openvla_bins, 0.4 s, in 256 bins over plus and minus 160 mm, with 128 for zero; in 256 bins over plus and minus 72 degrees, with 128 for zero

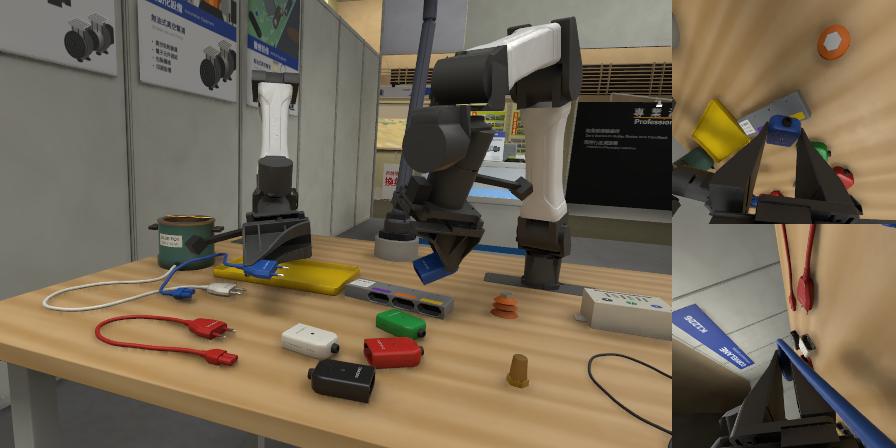R -119 58 579, 18 43 -88, 2 90 44, 13. L 162 48 616, -23 85 47, 22 52 -83, 39. Camera 233, 4 -98 -17

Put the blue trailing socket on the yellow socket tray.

129 132 129 135 126 127 10 123 125 132 126 129 130 99
